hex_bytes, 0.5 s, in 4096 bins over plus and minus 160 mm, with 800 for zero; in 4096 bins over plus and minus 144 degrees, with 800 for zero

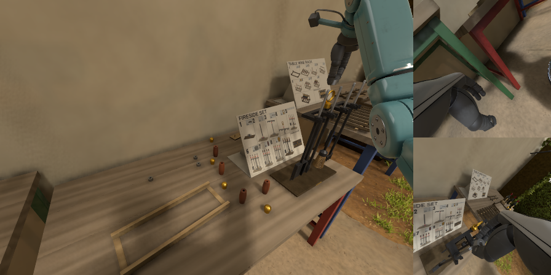R 374 108 525, 0 100 4, 65 -4 76, 14, tips 15 31 124, 21 59 125, 4 61 125. L -389 717 -259, 0 100 0, 27 0 -96, 49, tips 15 -15 124, 21 -79 126, 4 -79 125. Base. Head -15 31. Camera 1200, 0 51 86, 100 0 0

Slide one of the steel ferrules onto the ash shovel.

81B7DF9207FC7EC7FFFFA8008008008008008008008008008008008008008008007C3800800800800800800800800800800800800800800
